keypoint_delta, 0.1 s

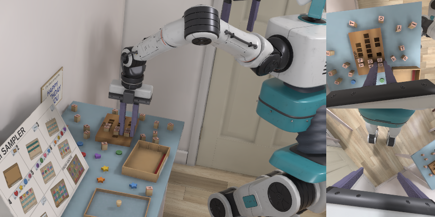R 339 522 1740, 0 100 0, -81 0 -59, 128. L -24 781 1350, 0 100 0, 99 0 -13, 23. Base. Camera 817, 5 45 89, 99 -12 0

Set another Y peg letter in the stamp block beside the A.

R500500500 L501490499507500498491500500 B500500500
